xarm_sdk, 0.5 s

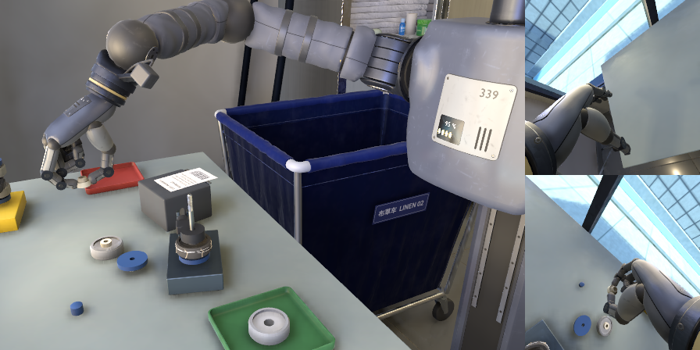R 673 -239 185, -1 0 -100, 100 2 -1, 6, tips 18 32 106, 18 61 108, 6 44 64, -10 42 58, -22 42 52. L 466 363 229, 0 0 -100, -100 0 0, 96, tips 15 12 123, 21 -106 124, 4 -106 125, -13 -107 122, -28 -104 102. Base. Camera 764 430 465, -48 -79 -39, -85 52 -1
right.set_servo_cartesian([672.5, -238.9, 185.4, -179.5, 0.0, 91.0])
right.set_gripper_position(54)
right.move_thumb(17.8, 31.6, 106.4)
right.move_index(18.4, 61.0, 108.0)
right.move_middle(6.0, 44.5, 64.2)
right.move_ring(-10.4, 41.7, 57.7)
right.move_little(-21.8, 41.5, 52.2)
left.set_servo_cartesian([466.0, 362.5, 229.1, -180.0, 0.0, -90.0])
left.set_gripper_position(850)
left.move_thumb(15.0, 12.0, 123.1)
left.move_index(21.1, -105.7, 124.2)
left.move_middle(4.0, -106.2, 125.3)
left.move_ring(-12.6, -106.9, 121.5)
left.move_little(-28.2, -104.4, 102.2)
base.move(0.0, 0.0, 0.0)

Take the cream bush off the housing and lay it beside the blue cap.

right.set_servo_cartesian([708.0, -250.2, 74.2, -179.9, 0.1, 90.9])
right.set_gripper_position(0)
right.move_thumb(17.6, 33.6, 105.4)
right.move_index(19.0, 57.1, 106.3)
right.move_middle(6.0, 44.6, 64.2)
right.move_ring(-10.6, 41.9, 57.6)
right.move_little(-21.3, 40.7, 52.7)
left.set_servo_cartesian([466.2, 362.5, 229.0, -180.0, 0.0, -90.0])
